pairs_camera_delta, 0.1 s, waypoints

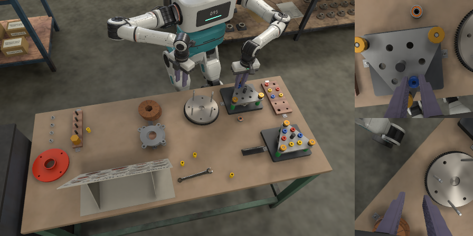R 19 -187 1302, 0 54 84, 70 60 -38, 37. L 335 -178 1365, 0 54 84, -98 19 -12, 20. Base. Camera 1157, 0 -54 -84

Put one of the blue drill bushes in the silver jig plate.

R: position x=+0 y=+0 z=+0 rotation rx=+0.0 ry=+0.1 rz=+0.0 | L: position x=+0 y=+6 z=+9 grip=-20 | base forward=+0 left=+0 turn_left=+0.0
